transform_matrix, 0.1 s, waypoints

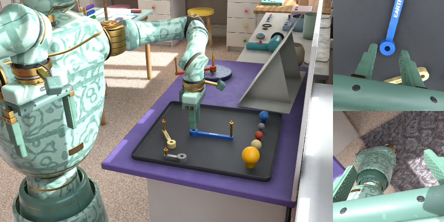R 450 -238 295, 0 0 -100, 0 -100 0, 110. L 428 313 52, 0 0 -100, 30 -95 0, 37. Base. Camera 1030 -595 671, -55 69 -47, 80 60 -5
right matrix: 1.000 0.001 -0.001 0.450 0.001 -1.000 0.000 -0.238 -0.001 0.000 -1.000 0.295; gripper: 0.110
left matrix: 0.954 0.298 0.003 0.428 0.298 -0.954 0.002 0.313 0.003 -0.001 -1.000 0.052; gripper: 0.037
base: 0.000 0.000 0.000

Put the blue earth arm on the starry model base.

right matrix: 1.000 0.000 -0.001 0.451 0.000 -1.000 0.000 -0.238 -0.001 0.000 -1.000 0.295
left matrix: 0.958 0.286 0.003 0.425 0.286 -0.958 -0.003 0.312 0.002 0.004 -1.000 0.021
base: 0.000 0.000 0.001
